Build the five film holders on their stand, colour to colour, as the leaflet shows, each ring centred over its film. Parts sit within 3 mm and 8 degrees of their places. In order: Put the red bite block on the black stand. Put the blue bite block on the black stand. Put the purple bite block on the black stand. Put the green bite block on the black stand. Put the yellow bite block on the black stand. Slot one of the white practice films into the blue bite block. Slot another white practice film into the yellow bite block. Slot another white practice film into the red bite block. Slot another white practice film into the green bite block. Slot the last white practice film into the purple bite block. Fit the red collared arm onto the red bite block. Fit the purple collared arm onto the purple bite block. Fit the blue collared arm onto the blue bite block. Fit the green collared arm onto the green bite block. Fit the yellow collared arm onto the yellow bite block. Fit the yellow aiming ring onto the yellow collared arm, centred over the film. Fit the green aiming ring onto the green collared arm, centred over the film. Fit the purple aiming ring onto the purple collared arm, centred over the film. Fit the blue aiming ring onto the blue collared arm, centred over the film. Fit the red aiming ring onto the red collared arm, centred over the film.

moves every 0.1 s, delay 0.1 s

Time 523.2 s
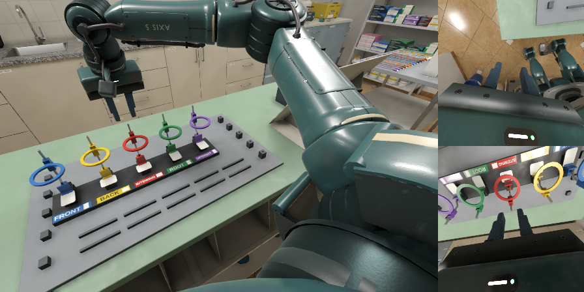C540 R441557353492598515416501446027e520509340 L390553240500600500598500522040e380519169 E457540

R507472489489500493500
R505481492493500495500
R503490496496500497500
hold
R500500500
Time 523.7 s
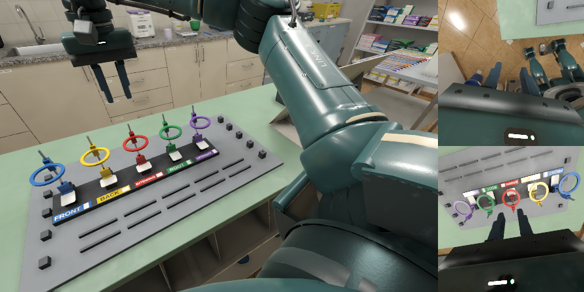C540 R444546348501600500416501446027e516506338 L390553240500600500598500522040e380519169 E457540

hold
hold
hold
hold
hold
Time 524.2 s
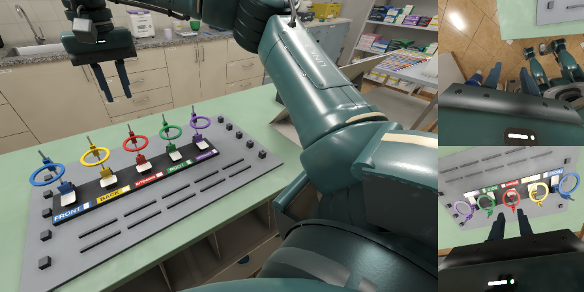C540 R444546348501600500416501446027e516506338 L390553240500600500598500522040e380519168 E457540

hold
hold
hold
hold
hold
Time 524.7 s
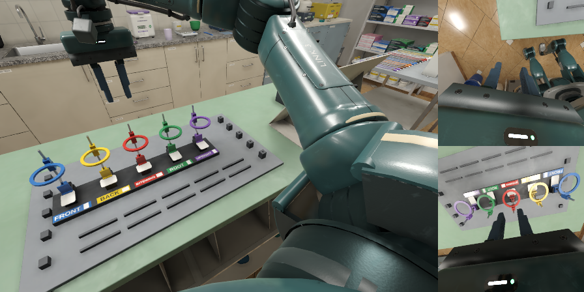C540 R444546348501600500416501446027e516506338 L390553240500600500598500522040e380519168 E457540

done
